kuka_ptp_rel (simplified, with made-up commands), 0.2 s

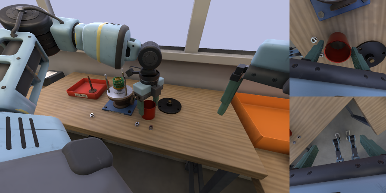R joints 153 9 -84 87 120 -101 82, 432 17 207, 0 0 -100, 0 -100 0, 110. L joints -10 126 44 114 112 -76 136, 465 309 45, 0 0 -100, 100 0 0, 71. Torso joints 320. Camera 203 63 357, 57 58 -58, 71 -70 0

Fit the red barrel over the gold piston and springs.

L: GRIP(33.7)
